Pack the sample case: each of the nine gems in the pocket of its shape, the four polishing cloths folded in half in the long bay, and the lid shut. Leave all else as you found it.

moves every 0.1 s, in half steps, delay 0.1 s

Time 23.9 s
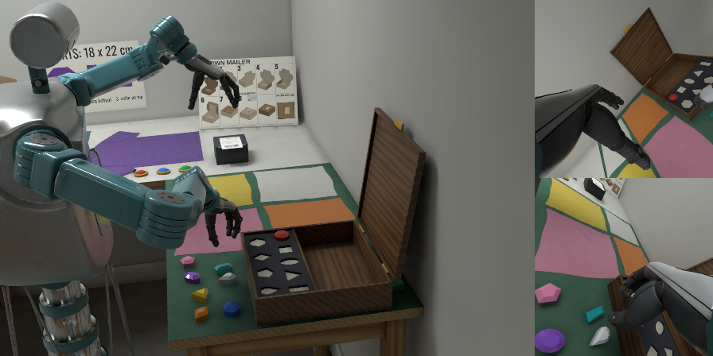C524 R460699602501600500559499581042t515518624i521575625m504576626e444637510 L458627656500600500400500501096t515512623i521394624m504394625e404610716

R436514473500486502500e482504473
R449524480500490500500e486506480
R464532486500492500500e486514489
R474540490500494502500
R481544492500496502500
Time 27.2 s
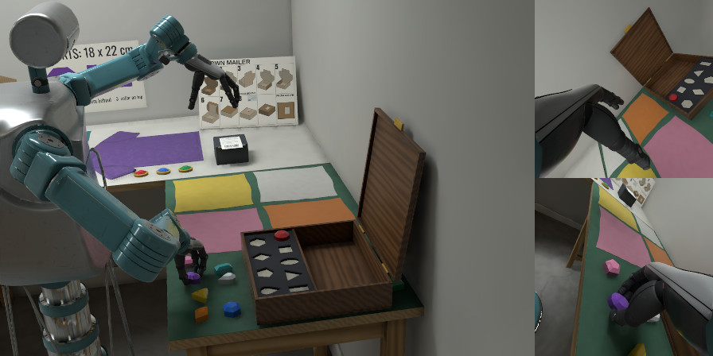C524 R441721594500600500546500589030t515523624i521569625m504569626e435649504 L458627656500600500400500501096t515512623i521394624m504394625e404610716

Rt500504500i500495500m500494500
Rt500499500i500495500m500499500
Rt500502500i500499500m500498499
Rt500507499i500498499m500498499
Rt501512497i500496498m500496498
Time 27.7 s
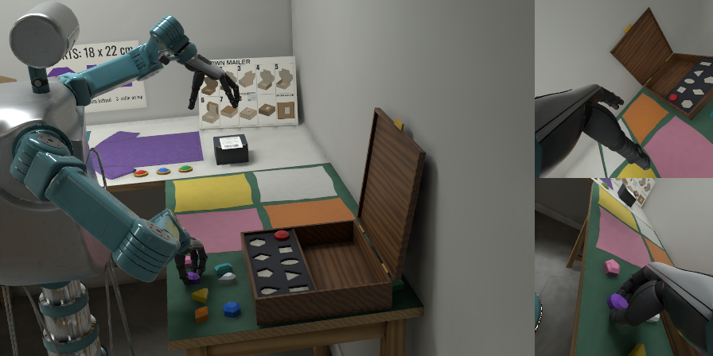C524 R441721594500600500546500589025t515524625i521565626m504564626e435649504 L458627656500600500400500501096t515512623i521394624m504394625e404610716

Rt501512497i500494498
Rt501512497i500493498m500495498
hold
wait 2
R500496500
R500492500
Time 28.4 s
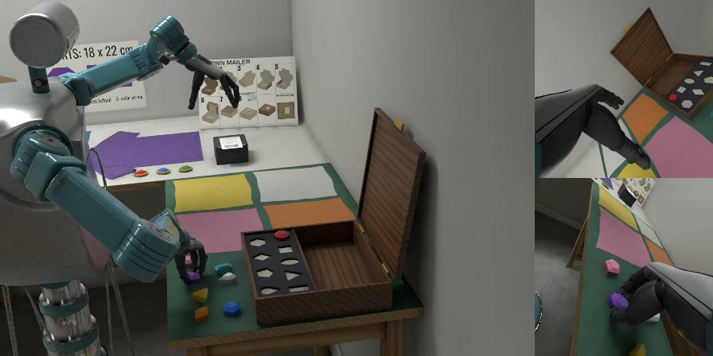C524 R441721594500600500546500589023t516527624i521565625m504564625e435649504 L458627656500600500400500501096t515512623i521394624m504394625e404610716

R500484500
R500476500
R502468500500498500500
R506462499500496500500e511470496
R511458498500494500500e513464495
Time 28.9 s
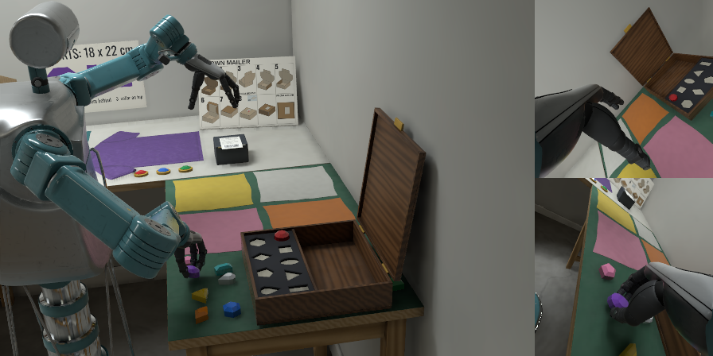C524 R441714594500600500545500589023t516527624i521565625m504564625e437645503 L458627656500600500400500501096t515512623i521394624m504394625e404610716

R517456498500490500500
R521452499500488500500
R525450500500486500500
R531456497500486500500
R540462497500484500500
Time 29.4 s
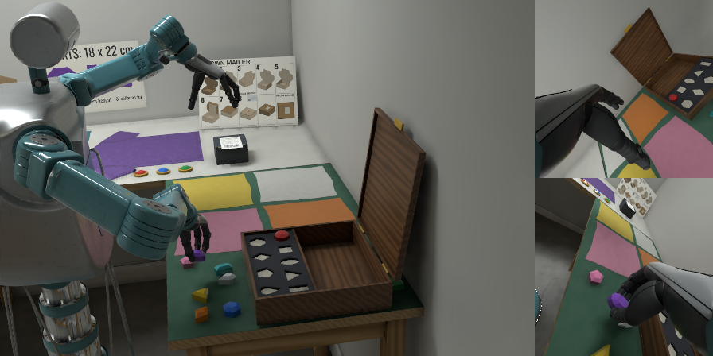C524 R447702594500600500535500594023t516527624i521565625m504564625e439634501 L458627656500600500400500501096t515512623i521394624m504394625e404610716

R555474494500482502500
R569484493500480502500
R584492493500480500500
R590496492500478500500
R594500491500478500500
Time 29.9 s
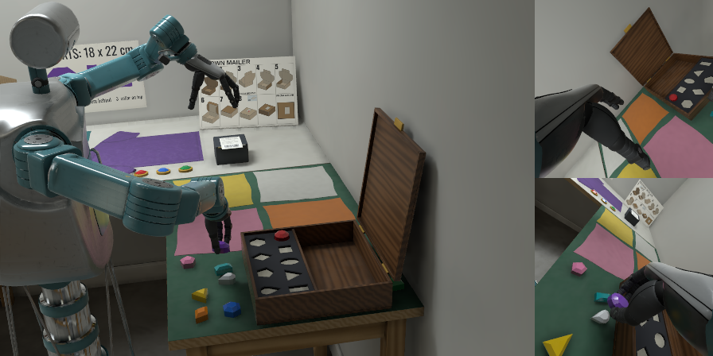C524 R466698592499600499518501598023t516527624i521565625m504564625e443625504 L458627656500600500400500501096t515512623i521394624m504394625e404610716

R594500493500476498500
R592500492500476498500
R592500492500476500500
R586502491500478500500e524520557
R577506493500482498500
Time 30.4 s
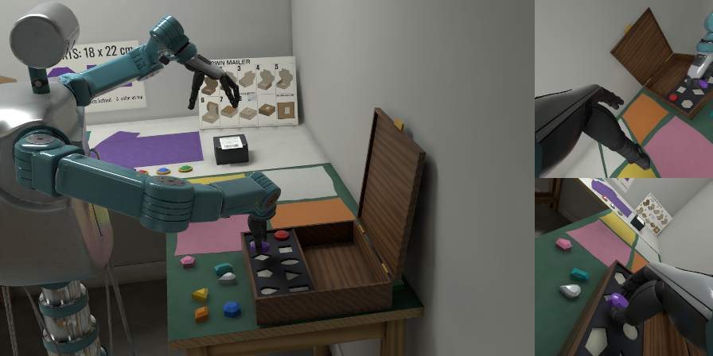C524 R488698590499600500499500600023t516527624i521565625m504564625e447629512 L458627656500600500400500501096t515512623i521394624m504394625e404610716

R561508494500486498500
R546514494500490498500
R534518495
R525520498498498500500
R519518498498498500500
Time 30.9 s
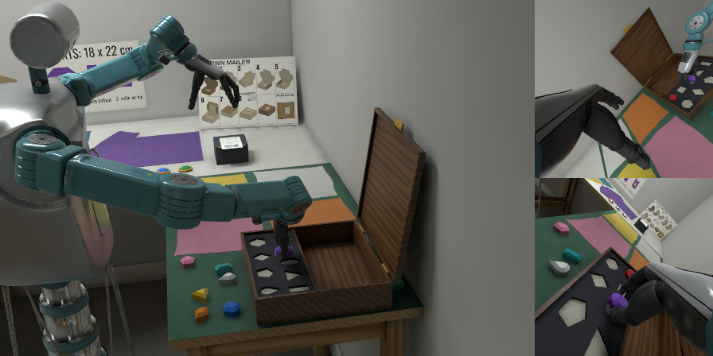C524 R501701588500600501490499599023t516527624i521565625m504564625e451634525 L458627656500600500400500501096t515512623i521394624m504394625e404610716

R515516499
R511512498
R506508499500498498500
hold
hold
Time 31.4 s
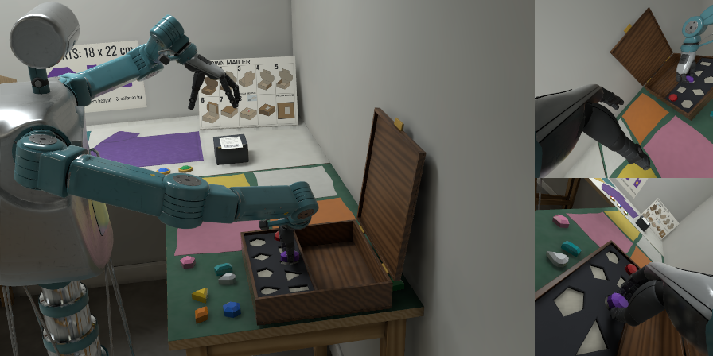C524 R504705588500600500488500599023t516527624i521565625m504564625e451637530 L458627656500600500400500501096t515512623i521394624m504394625e404610716

hold
R500502500500496500500
R500504500500492502500
R500506500500492502500
hold
R500504500
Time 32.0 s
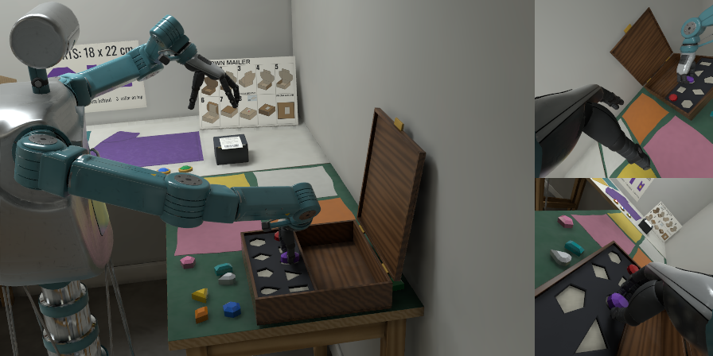C524 R504705588500600500484500599023t516527624i521565625m504564625e452638533 L458627656500600500400500501096t515512623i521394624m504394625e404610716

R500504500
hold
R500502500
R500504500
R500504500
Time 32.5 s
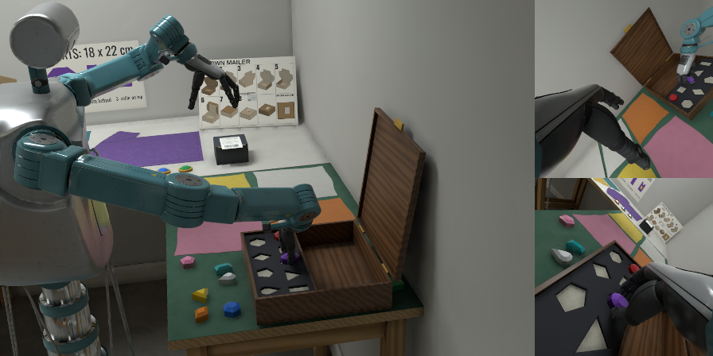C524 R504706588500600500483500599023t516527624i521565625m504564625e452638533 L458627656500600500400500501096t515512623i521394624m504394625e404610716

R500504500
hold
R500506500
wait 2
Rt500506499i499496499m500497499
Rt501500500i500499500m500499500
Rt500499500i500501500m500501500
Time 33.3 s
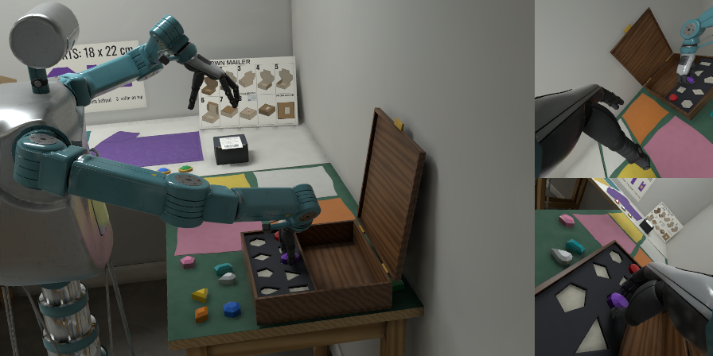C524 R504706588500600500483500599023t516526624i521565625m504564625e452638534 L458627656500600500400500501096t515512623i521394624m504394625e404610716

Rt500498500i500502500m500502500
R500506498t500498500i500503500m500503500
Rt500497500i500503500m500504500
Rt500495500i500504500m500505500
Rt500494500i500504500
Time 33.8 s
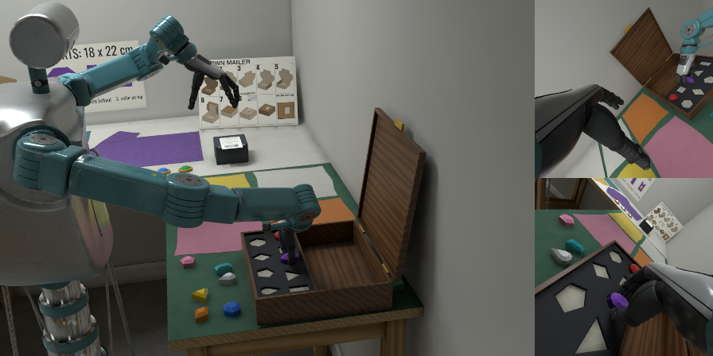C524 R504706588500600500483500599027t516525624i521568625m504568625e452638534 L458627656500600500400500501096t515512623i521394624m504394625e404610716

Rt500494500i500504500m500504500
Rt500494500
hold
Rt499499501i500502501
Rt499504500i500499500m501500500
Rt500509500i500497500m501498500
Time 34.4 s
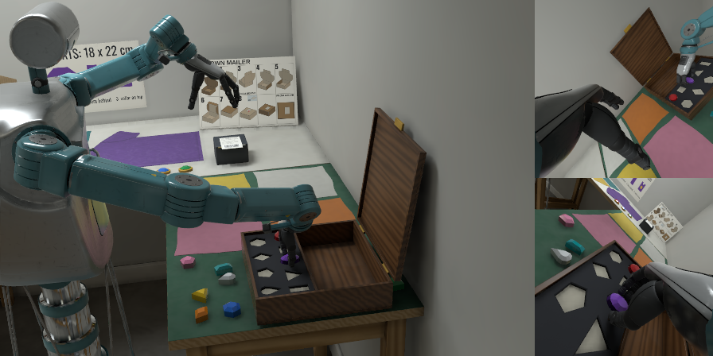C524 R504706588500600500483500599036t516520624i521571625m504572625e452638534 L458627656500600500400500501096t515512623i521394624m504394625e404610716

Rt500511498i500494499m500496499
R500504500i500495499
R500502500t500506499i500498500m500499500
R500496500t500496501i500503501
R500488500m500501501
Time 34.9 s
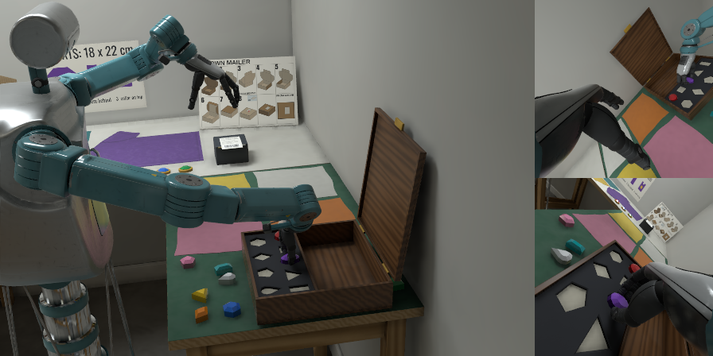C524 R504706588500600500483500599025t515528623i521567625m504569624e452638534 L458627656500600500400500501096t515512623i521394624m504394625e404610716

R500480500
R496476501t500497501i500502500m500502501
R489476504t500502500i500498500m500499500
R480478506500498500500t500504500i500497500
R472480508500496500500t500503500i500498500m500498500e498480471
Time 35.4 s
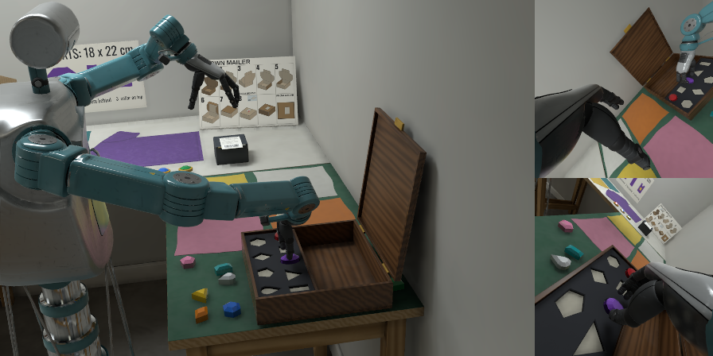C524 R502701588500600500483500599030t515524624i521569625m504570625e452636530 L458627656500600500400500501096t515512623i521394624m504394625e404610716

R460484511500494500500t500504499i500498499e497480469
R449490515500494500500t500499500i500500499e495486468
R441496517500492500500i500501500e491492467
R434498520500492500500i500501501e492494472
R427502522500490500500t500499500e492496473
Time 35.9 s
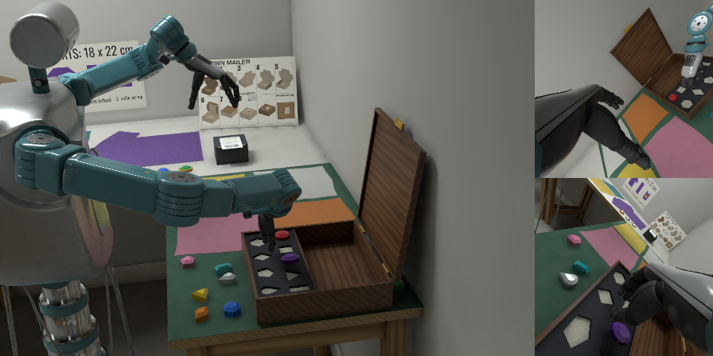C524 R490698592500600500478500597027t515526624i521568625m504568625e450632522 L458627656500600500400500501096t515512623i521394624m504394625e404610716

R425504524502490500500e495494478
R423506523502490502500
R423508521500490502500
R427512522500490500500
R436516520500492500500
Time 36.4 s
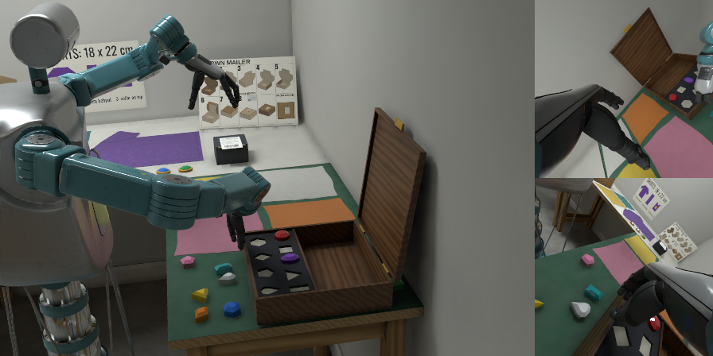C524 R470700598500600500469500595027t515526624i521568626m504568625e449631517 L458627656500600500400500501096t515512623i521394624m504394625e404610716

R454524514500494502500
R467534509500496502500
R478540507
R485544505502498500500e500518510
R489542504
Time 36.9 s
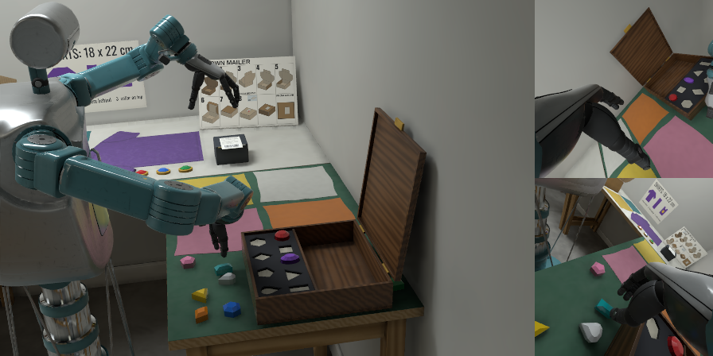C524 R460708602500600500465500594027t515526624i521568626m504568625e448634518 L458627656500600500400500501096t515512623i521394624m504394625e404610716

R491538502500498500500
R495526503
R498516502
hold
hold
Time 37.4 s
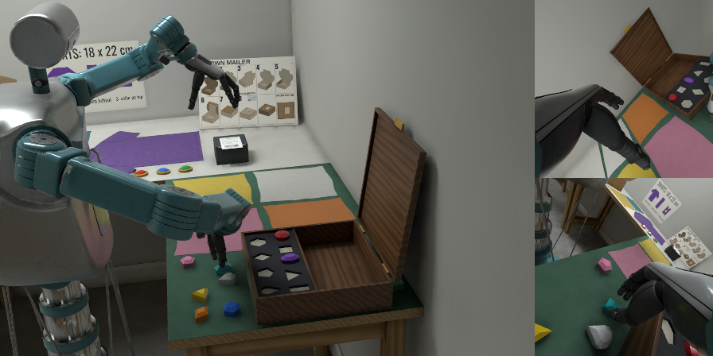C524 R459715602500600500464500593027t515526624i521568626m504568625e448638520 L458627656500600500400500501096t515512623i521394624m504394625e404610716

hold
R500502500
R498506500
R497510497
R497512497
R498516498
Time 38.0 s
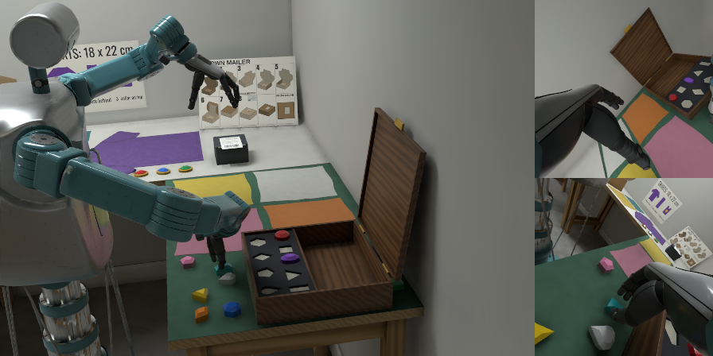C524 R458716602500600500464500593027t515526624i521568626m504568625e448639520 L458627656500600500400500501096t515512623i521394624m504394625e404610716

R498518498
R498518498
R500514500
R502510500
R500506500
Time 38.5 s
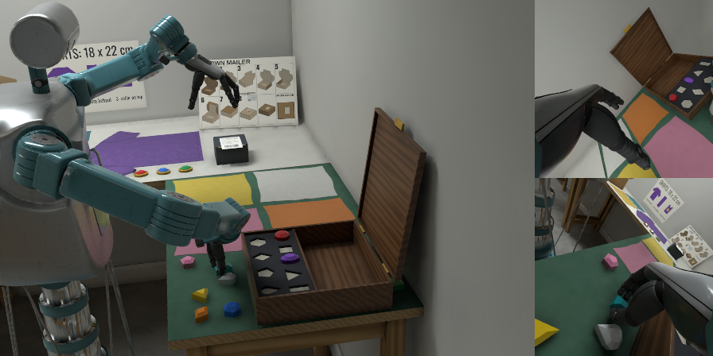C524 R458721602500600500464500593027t515526624i521568626m504568625e447641520 L458627656500600500400500501096t515512623i521394624m504394625e404610716

hold
hold
Rt500502500i500496500m500497500
Rt500504500i500494500m500495500
Rt500504500i500494500m500495500
Rt500504501i500493500m500495500
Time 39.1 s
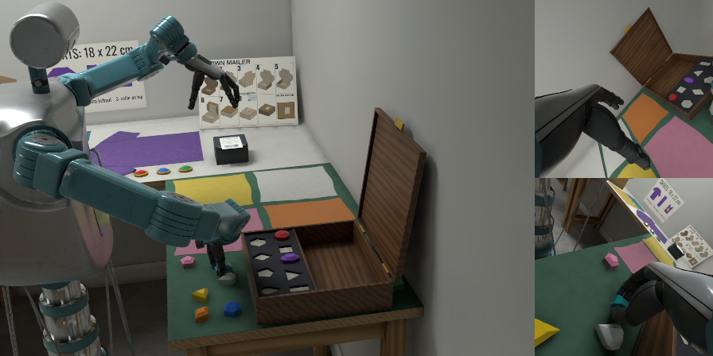C524 R458721601500600500464500593023t515527624i521565626m504566625e447642520 L458627656500600500400500501096t515512623i521394624m504394625e404610716

Rt500504501i500493500m500495500
Rt500499500i500498499m500497500
Rt500504498i500496498m500499499
Rt501509497i499494498m500498499
Rt501513496i499493497m500498498
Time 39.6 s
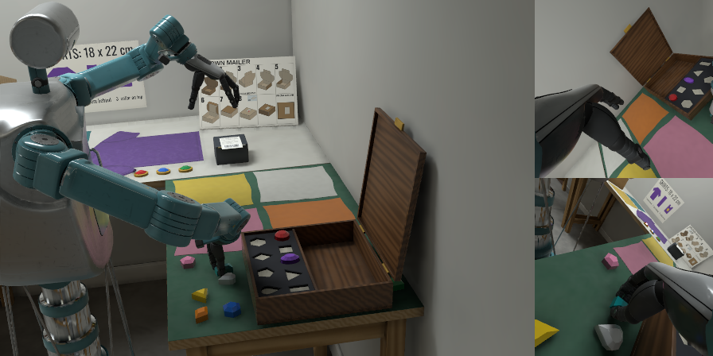C524 R458721601500600500464500593018t515528625i521560625m504561626e447642520 L458627656500600500400500501096t515512623i521394624m504394625e404610716

Ri499493498
Ri500492497m500496498
Rm500496499
hold
hold
